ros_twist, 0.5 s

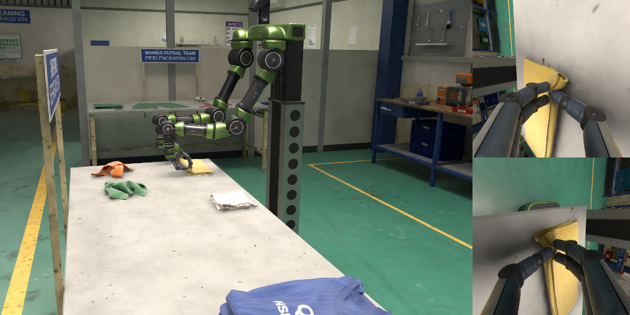R 491 -108 837, -68 1 -73, -73 2 68, 0, tips 0 -6 144, 12 11 147, -12 10 147. L 493 127 836, -68 1 -73, 73 0 -68, 0, tips 0 8 143, 12 -10 147, -12 -9 147. Base. Camera 1016 2356 1441, -32 -92 -23, -94 33 1

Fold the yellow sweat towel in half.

right_twist: {linear: {x: 0.030, y: -0.001, z: -0.020}, angular: {x: 0.00, y: 0.06, z: 0.00}}
right_gripper: {position: 0.000}
right_thumb: {thumb_x: 0.000, thumb_y: 0.000, thumb_z: 0.000}
right_index: {index_x: 0.000, index_y: 0.000, index_z: 0.000}
right_middle: {middle_x: 0.000, middle_y: 0.000, middle_z: 0.000}
left_twist: {linear: {x: 0.028, y: 0.000, z: -0.021}, angular: {x: -0.01, y: 0.06, z: 0.01}}
left_gripper: {position: 0.000}
left_thumb: {thumb_x: 0.000, thumb_y: 0.000, thumb_z: 0.000}
left_index: {index_x: 0.000, index_y: 0.000, index_z: 0.000}
left_middle: {middle_x: 0.000, middle_y: 0.000, middle_z: 0.000}
cmd_vel: {linear: {x: 0.000, y: 0.000}, angular: {z: 0.000}}
